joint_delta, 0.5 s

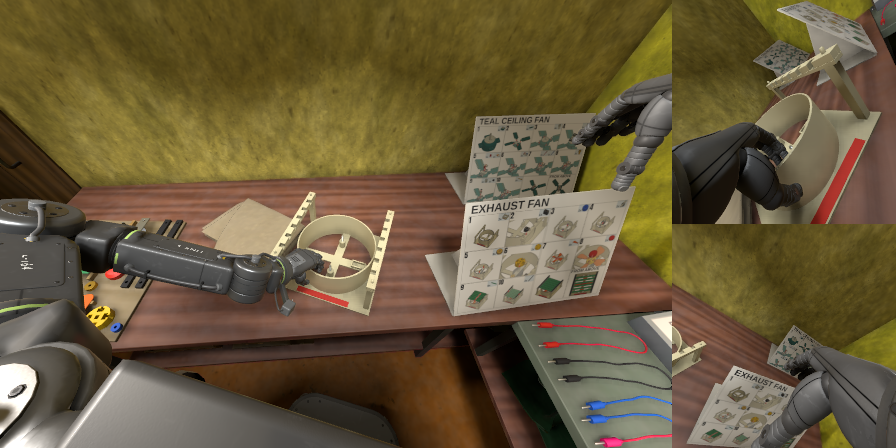R joints -8 132 33 117 109 -61 49, 458 -240 1251, 0 0 -100, 100 0 0, 81, tips 13 -10 103, 18 89 104, 3 90 105, -11 90 102, -24 88 86. L joints 76 64 -118 135 0 -47 84, 403 151 879, 19 -9 -98, -87 45 -21, 30, tips 13 -18 104, 17 -61 105, 4 -61 105, -10 -61 102, -23 -63 92. Torso joints 751. Base. Head 14 49. Camera 128 19 1418, 64 16 -75, 24 -97 0

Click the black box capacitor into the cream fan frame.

L572535515558608482439501t500500500i500499500m500500500r500500500l500500500 B500500500
